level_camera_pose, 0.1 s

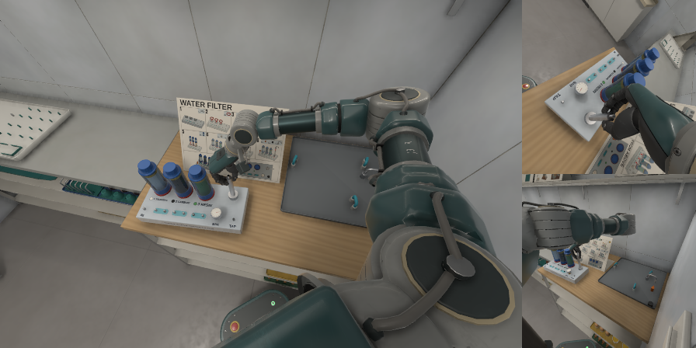R -106 571 363, 17 99 2, -98 17 -9, 9, tips 12 33 123, 24 57 124, 5 58 124, -10 43 56, -22 42 51. Base. Head -27 56. Camera 737, 0 83 56, 100 0 0
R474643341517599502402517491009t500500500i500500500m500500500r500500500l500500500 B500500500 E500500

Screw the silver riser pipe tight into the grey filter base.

R473643341517599502402517492010t500499500i500501500m500501500
